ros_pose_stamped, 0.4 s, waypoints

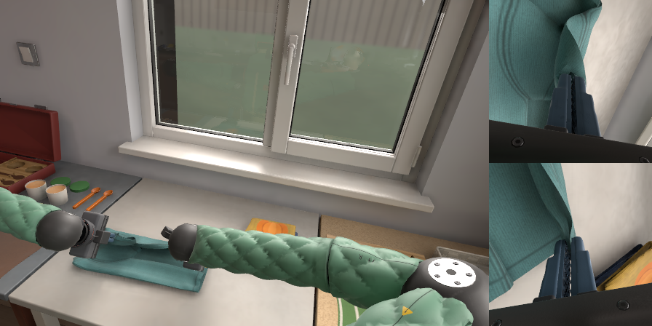R 740 -205 45, 67 0 -74, 74 0 67, 4. L 684 67 77, 71 0 -70, 70 0 71, 2. Base. Camera 104 -405 686, 88 15 -46, 20 -98 7
right_pose: {position: {x: 0.7404, y: -0.2048, z: 0.0451}, orientation: {x: 0.659, y: 0.660, z: 0.256, w: 0.255}}
right_gripper: {position: 0.0038}
left_pose: {position: {x: 0.6841, y: 0.0668, z: 0.0771}, orientation: {x: 0.653, y: 0.651, z: 0.274, w: 0.273}}
left_gripper: {position: 0.0017}
base: {forward: 0.0000, left: 0.0000, turn_left: 0.000}

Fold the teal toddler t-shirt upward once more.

right_pose: {position: {x: 0.7345, y: -0.2038, z: 0.0347}, orientation: {x: 0.648, y: 0.649, z: 0.281, w: 0.282}}
right_gripper: {position: 0.0051}
left_pose: {position: {x: 0.6694, y: 0.0669, z: 0.0469}, orientation: {x: 0.642, y: 0.641, z: 0.297, w: 0.298}}
left_gripper: {position: 0.0035}
